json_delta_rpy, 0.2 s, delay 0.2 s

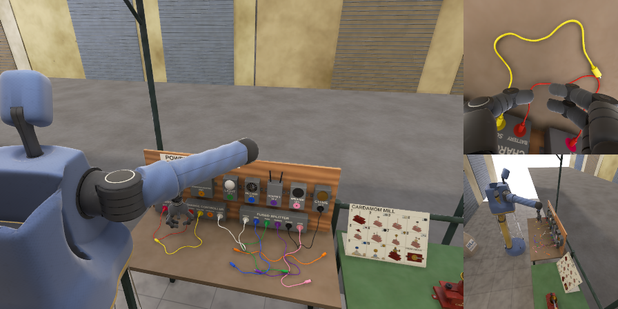R 639 -195 88, 14 3 -99, -25 97 0, 22, tips 0 -23 158, 15 22 160, -15 22 160. Base. Camera -585 -667 1197, 88 12 -46, 13 -99 -1

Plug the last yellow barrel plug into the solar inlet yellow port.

{"arm": {"position": {"x": -15.7, "y": 31.8, "z": -3.4}, "rotation": {"roll": -0.2, "pitch": -0.3, "yaw": 12.3}, "grip": 0.18, "thumb": {"thumb_x": 0.0, "thumb_y": -1.0, "thumb_z": 0.0}, "middle": {"middle_x": 0.0, "middle_y": 0.9, "middle_z": 0.1}}}
